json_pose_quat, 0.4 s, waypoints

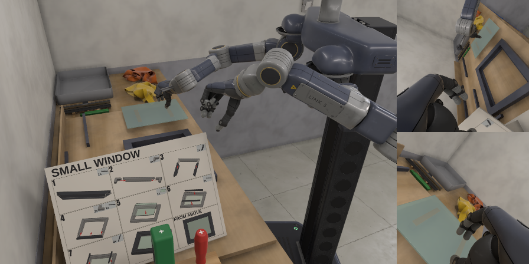R 597 -194 148, 16 -32 -94, 56 -75 35, 34, tips 15 23 124, 24 71 125, 6 71 125, -10 40 66, -21 39 60. L 398 299 332, 42 8 -90, -46 87 -14, 49, tips 15 -15 124, 24 -78 125, 6 -79 125, -10 -40 66, -22 -39 59. Base. Camera 421 1057 749, 2 -86 -51, -100 -2 -1
{"right": {"position": [0.597, -0.194, 0.148], "rotation": [0.178, 0.935, 0.307, 0.025], "gripper": 0.034, "thumb": [0.015, 0.023, 0.124], "index": [0.024, 0.071, 0.125], "middle": [0.006, 0.071, 0.125], "ring": [-0.010, 0.040, 0.066], "little": [-0.021, 0.039, 0.060]}, "left": {"position": [0.398, 0.299, 0.332], "rotation": [0.219, -0.250, 0.943, -0.018], "gripper": 0.049, "thumb": [0.015, -0.015, 0.124], "index": [0.024, -0.078, 0.125], "middle": [0.006, -0.079, 0.125], "ring": [-0.010, -0.040, 0.066], "little": [-0.022, -0.039, 0.059]}, "base": [0.000, 0.000, 0.000]}

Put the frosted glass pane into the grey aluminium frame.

{"right": {"position": [0.625, -0.180, 0.103], "rotation": [0.203, 0.964, 0.171, 0.034], "gripper": 0.033}, "left": {"little": [-0.021, -0.039, 0.059]}}
